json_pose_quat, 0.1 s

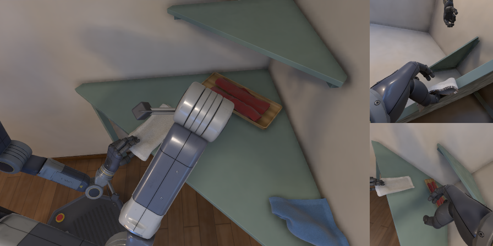R 575 -221 323, 3 4 -100, 58 81 5, 42, tips 15 18 124, 24 75 126, 7 76 125, -10 40 66, -22 39 59. L 448 12 13, 98 18 -9, -9 -1 -100, 46, tips 15 -15 125, 24 -77 126, 6 -75 125, -10 -40 66, -21 -39 59. Base. Camera 393 -495 776, 28 52 -81, 84 -54 -5
{"right": {"position": [0.575, -0.221, 0.323], "rotation": [0.009, 0.306, 0.952, 0.025], "gripper": 0.042, "thumb": [0.015, 0.018, 0.124], "index": [0.024, 0.075, 0.126], "middle": [0.007, 0.076, 0.125], "ring": [-0.010, 0.040, 0.066], "little": [-0.022, 0.039, 0.059]}, "left": {"position": [0.448, 0.012, 0.013], "rotation": [0.519, -0.565, 0.473, -0.433], "gripper": 0.046, "thumb": [0.015, -0.015, 0.125], "index": [0.024, -0.077, 0.126], "middle": [0.006, -0.075, 0.125], "ring": [-0.010, -0.040, 0.066], "little": [-0.021, -0.039, 0.059]}, "base": [0.000, 0.000, 0.000]}

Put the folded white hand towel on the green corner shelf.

{"right": {"gripper": 0.043, "thumb": [0.015, 0.018, 0.125], "middle": [0.006, 0.076, 0.125], "ring": [-0.010, 0.041, 0.066], "little": [-0.021, 0.039, 0.059]}, "left": {"gripper": 0.038, "thumb": [0.015, -0.019, 0.125], "index": [0.024, -0.071, 0.126], "middle": [0.006, -0.070, 0.125], "ring": [-0.010, -0.041, 0.066], "little": [-0.021, -0.039, 0.060]}}
